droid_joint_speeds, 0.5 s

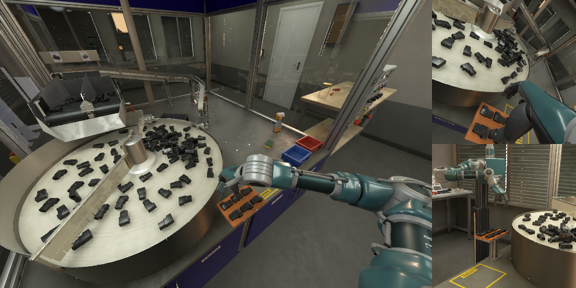R joints 65 67 -72 132 51 -69 53, 460 -161 1057, -1 -1 -100, 97 25 -1, 75, tips 15 1 124, 24 92 125, 7 92 125, -10 40 66, -21 39 60. Torso joints 801. Base. Camera 137 -27 1537, 78 -20 -60, -25 -97 0

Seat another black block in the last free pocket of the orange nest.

done
